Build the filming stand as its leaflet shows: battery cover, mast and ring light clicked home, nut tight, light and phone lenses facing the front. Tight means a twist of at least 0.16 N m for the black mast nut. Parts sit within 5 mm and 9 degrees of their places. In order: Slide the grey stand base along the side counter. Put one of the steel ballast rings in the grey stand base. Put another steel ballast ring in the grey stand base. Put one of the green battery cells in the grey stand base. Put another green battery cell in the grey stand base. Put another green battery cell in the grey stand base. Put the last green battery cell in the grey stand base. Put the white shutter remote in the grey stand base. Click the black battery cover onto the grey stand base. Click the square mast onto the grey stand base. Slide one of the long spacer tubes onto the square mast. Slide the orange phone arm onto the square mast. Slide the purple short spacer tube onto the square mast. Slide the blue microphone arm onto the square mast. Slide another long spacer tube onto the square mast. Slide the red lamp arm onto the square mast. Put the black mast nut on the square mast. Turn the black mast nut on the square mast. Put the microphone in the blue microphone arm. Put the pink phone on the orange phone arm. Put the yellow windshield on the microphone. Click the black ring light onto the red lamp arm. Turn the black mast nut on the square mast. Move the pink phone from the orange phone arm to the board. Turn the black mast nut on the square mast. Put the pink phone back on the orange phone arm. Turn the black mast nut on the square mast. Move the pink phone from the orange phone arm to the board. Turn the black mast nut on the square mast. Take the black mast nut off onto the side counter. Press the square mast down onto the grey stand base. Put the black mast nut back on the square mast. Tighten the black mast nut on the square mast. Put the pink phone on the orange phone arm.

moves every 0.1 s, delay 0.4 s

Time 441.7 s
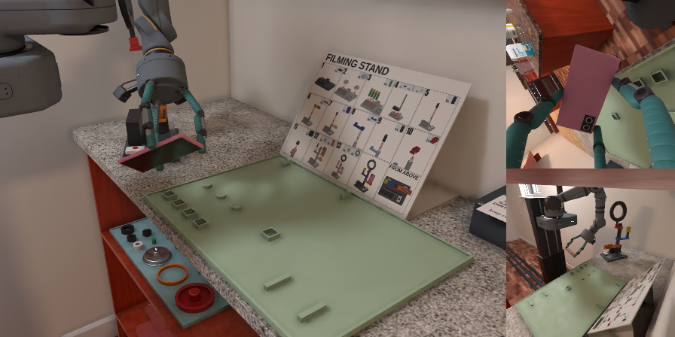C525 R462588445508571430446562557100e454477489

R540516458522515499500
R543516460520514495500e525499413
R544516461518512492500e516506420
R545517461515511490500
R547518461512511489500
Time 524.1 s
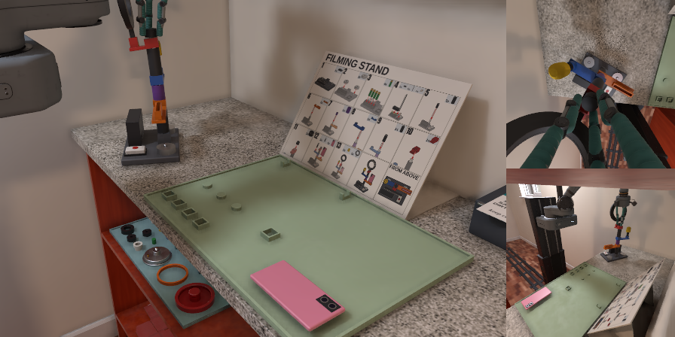C525 R432544553487599509597515483032e433450493

R500499500500478502500
R500499501499470502500
R500500501499465501500
R500501501499463501500
R500500500499469501500
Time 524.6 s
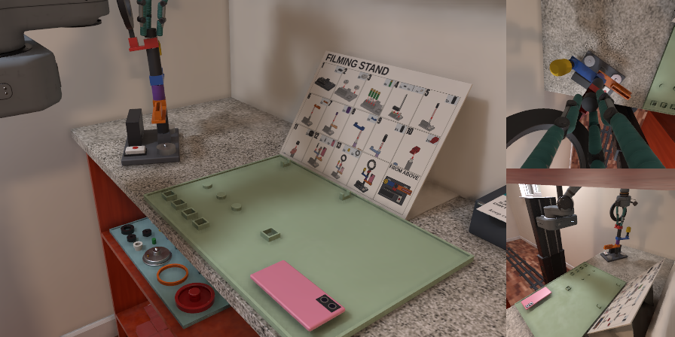C525 R432544553485599506599515502032e433451495

R500500500499478501500
R500499500500488500500
R499497500
R499496500
R500496500
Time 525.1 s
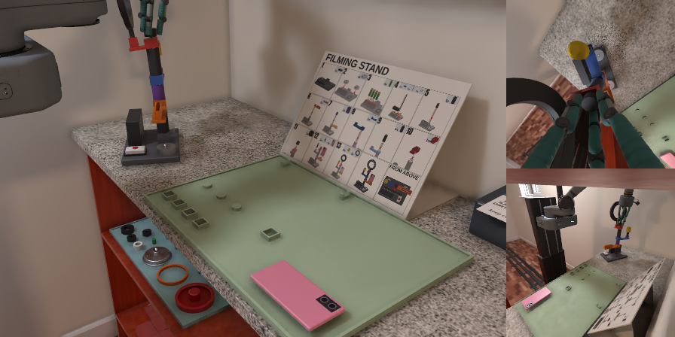C525 R432544554482598494581518555031e434457502

R500498500
hold
hold
R502491500
R505483499
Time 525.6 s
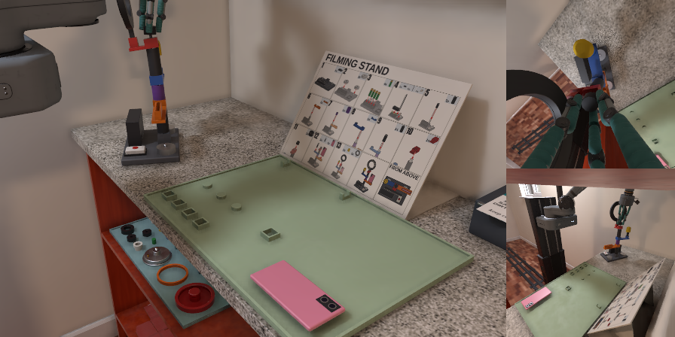C525 R432542554483598494579517558031e434457502

R512486489
R517497478
R517511469
R513523465500500501500
R510530466
R509532469500500501500
